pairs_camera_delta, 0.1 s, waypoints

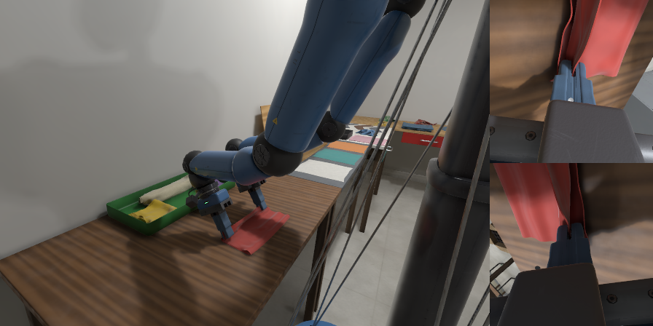R 60 154 910, 41 91 1, -74 32 59, 3. L -51 205 746, 41 91 0, 73 -32 -60, 3. Base. Camera 456, 4 -95 -32

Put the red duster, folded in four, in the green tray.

R: position x=-1 y=-1 z=+0 rotation rx=+0.5 ry=-0.2 rz=+0.6 grip=+12 | L: position x=-1 y=-1 z=-1 rotation rx=+0.1 ry=-0.1 rz=+0.3 grip=+11 | base forward=+0 left=+0 turn_left=+0.0
